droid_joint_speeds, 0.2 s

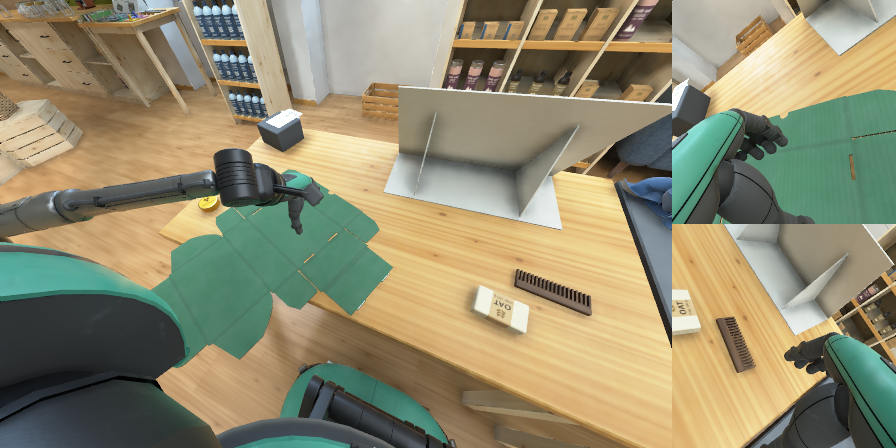R joints 64 121 -59 131 117 -39 -25, 387 -369 164, 0 0 -100, 86 50 0, 96, tips 15 -12 123, 21 106 124, 4 106 125, -13 107 122, -28 104 102. L joints 27 84 -28 140 42 -66 66, 439 257 84, 1 -1 -100, -100 -6 -1, 75, tips 15 -2 124, 21 -92 126, 4 -92 125, -13 -92 121, -27 -94 108. Torso joints 160. Base. Head 24 40. Camera 177 34 471, 53 30 -79, 39 -92 -9

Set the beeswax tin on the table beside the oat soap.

[0.00, 0.00, 0.00, 0.00, 0.00, 0.00, 0.00, 0.00, 0.000, 0.000, 0.000, 0.000, 0.000, 0.000, 0.000, 0.000, 0.000, 0.000, 0.000, 0.000, 0.000, 0.000, 0.000, -0.08, 1.24, -0.25, -0.18, 0.32, 1.18, 0.33, 0.21, 0.000, 0.000, 0.000, 0.000, 0.000, 0.000, 0.000, 0.000, 0.000, 0.000, 0.000, 0.000, 0.000, 0.000, 0.000, 0.000, 0.000, 0.000, 0.00, 0.00, 0.00]
